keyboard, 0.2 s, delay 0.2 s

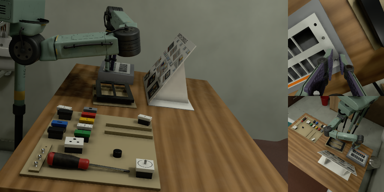R -115 385 1652, 1 100 0, -46 0 -89, 15. Base. Camera 454, 4 29 96, 99 -14 0

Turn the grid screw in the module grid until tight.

> a1 w3 q24
